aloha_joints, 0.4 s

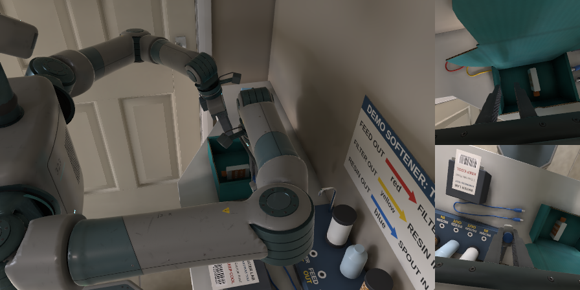R joints 97 11 -96 99 -89 87 -101, 567 35 185, 9 -4 -100, -16 99 -6, 19. L joints 58 61 -58 128 63 -93 59, 546 321 129, 32 0 -95, -3 -100 0, 32. Torso joints 758. Base. Camera 344 -628 978, 12 72 -68, 98 -17 0
[1.006, 1.057, -1.010, 2.241, 1.105, -1.615, 1.024, 0.25, 1.696, 0.190, -1.672, 1.730, -1.552, 1.515, -1.766, 0.15, 0.758, 0.000, 0.000, 0.000]

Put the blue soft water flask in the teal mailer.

[1.015, 1.227, -0.977, 1.949, 1.258, -1.438, 0.572, 0.25, 1.721, -0.083, -1.784, 1.879, -1.955, 1.517, -1.176, 0.00, 0.758, 0.000, 0.000, 0.000]
